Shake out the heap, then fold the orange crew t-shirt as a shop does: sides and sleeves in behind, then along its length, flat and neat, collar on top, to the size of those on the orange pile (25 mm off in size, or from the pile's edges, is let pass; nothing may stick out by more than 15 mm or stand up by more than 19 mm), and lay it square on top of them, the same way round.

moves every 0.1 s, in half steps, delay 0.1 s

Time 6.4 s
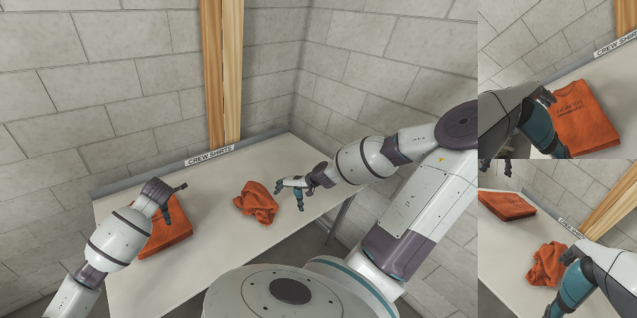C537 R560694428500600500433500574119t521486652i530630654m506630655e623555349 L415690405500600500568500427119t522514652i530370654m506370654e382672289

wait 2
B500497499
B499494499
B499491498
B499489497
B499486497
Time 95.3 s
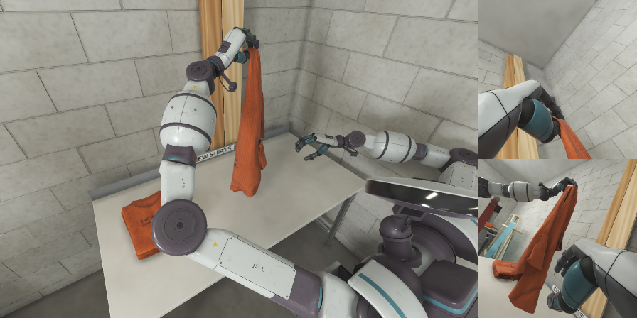C537 R583663477432573498428433517050t522523653i530593654m506593655e746647438 L509541469560526576484597480000t525451652i531431655m506435653e463606327

hold
hold
hold
hold
hold
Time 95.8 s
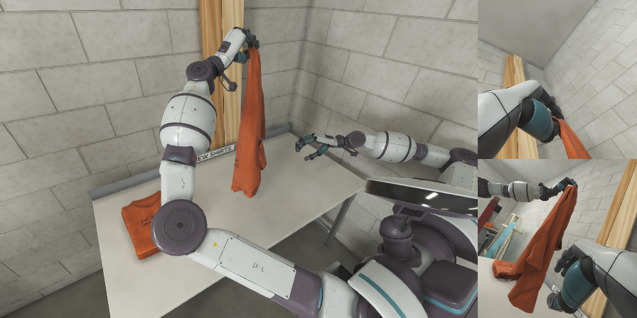C537 R583663477432573498428433517050t522523653i530593654m506593655e746647438 L509541469560526576484597480000t525451652i531431655m506435653e463606327

hold
hold
hold
hold
hold
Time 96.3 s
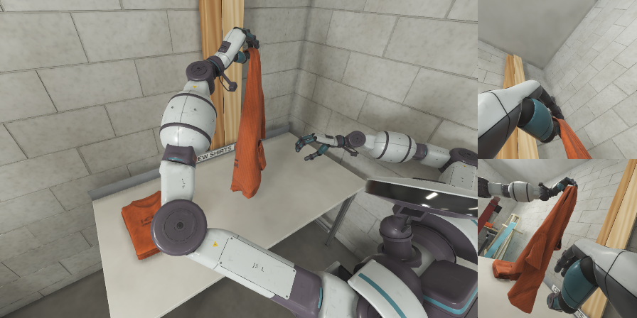C537 R583663477432573498428433517050t522523653i530593654m506593655e746647438 L509541469560526576484597480000t525451652i531431655m506435653e463606327

hold
hold
hold
hold
hold
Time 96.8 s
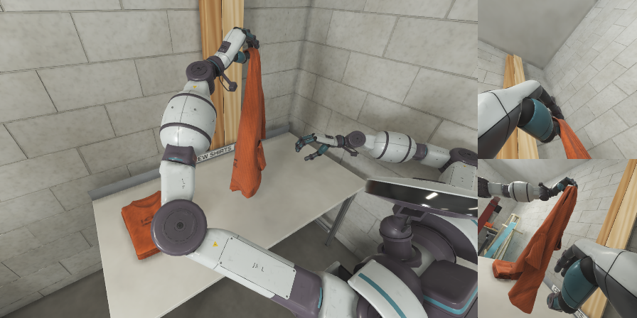C537 R583663477432573498428433517050t522523653i530593654m506593655e746647438 L509541469560526576484597480000t525451652i531431655m506435653e463606327

hold
hold
hold
hold
hold
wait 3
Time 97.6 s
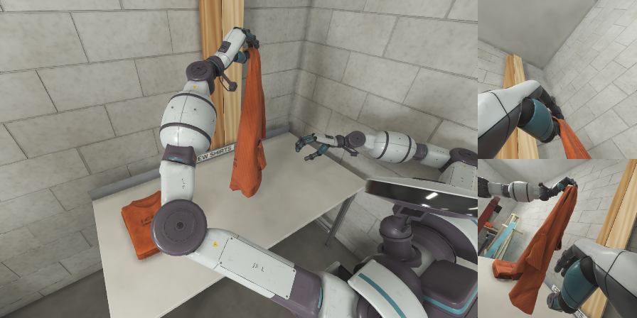C537 R583663477432573498428433517050t522523653i530593654m506593655e746647438 L509541469560526576484597480000t525451652i531431655m506435653e463606327

hold
hold
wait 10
R499500502
R497502503497502500500
R495502506494504500500
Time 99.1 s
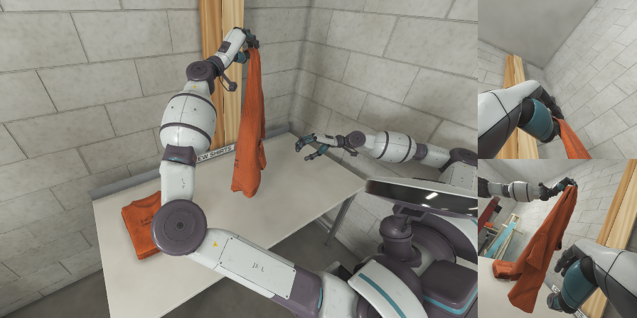C537 R583663477432573498428433517050t522523653i530593654m506593655e746647439 L509541469560526576484597480000t525451652i531431655m506435653e463606327

R491500511492504501500
R488500514490506502500
R486502517489508501500
R482502519487508502500
R479500522485510503500
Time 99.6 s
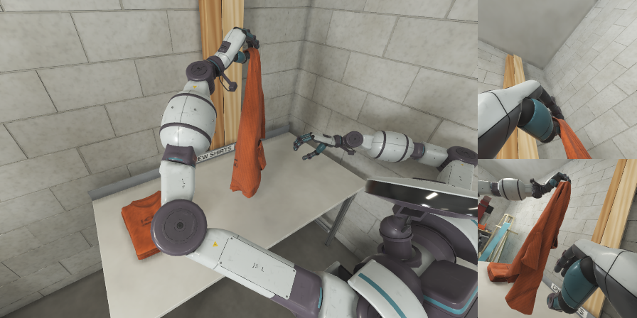C537 R580664480431572496430434526050t522523653i530593654m506593655e744646440 L509541469560526576484597480000t525451652i531431655m506435653e463606327

R478504526480512504500
R477500527482512506500e480492517
R475500529481512507500e477494517
R474498530478514507500e477486517
R471494531477514509500
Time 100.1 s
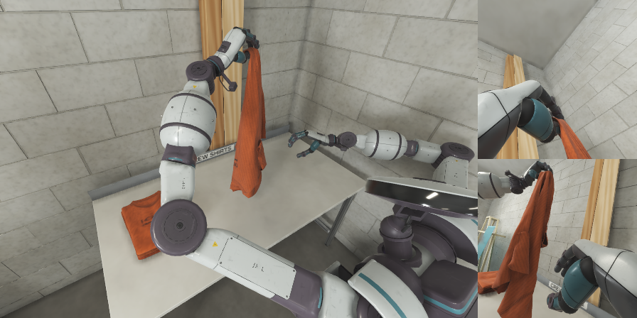C537 R574664487427568491436436543050t522523653i530593654m506593655e739643445 L509541469560526576484597480000t525451652i531431655m506435653e463606327

R470492532478512510500
R470492532477512512500
R470492532476512513500
R470486529476510513500e469478518
R471488528476508513500e467468517
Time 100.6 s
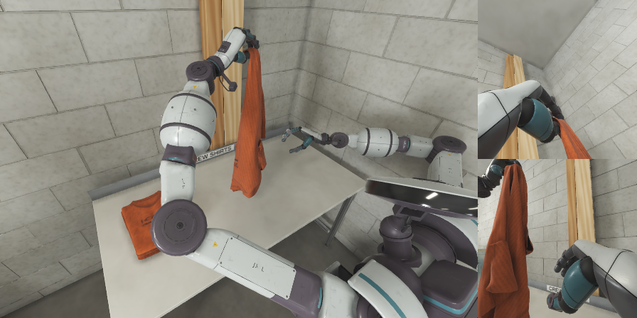C537 R566661495419558486448442563050t522523653i530593654m506593655e731638450 L509541469560526576484597480000t525451652i531431655m506435653e463606327

R472484526476506516500e466462516
R472480524476504516500e467460514
R475482523476502516500e464464514
R475478521476500516500e466464513
R479480516474498515500e464464511
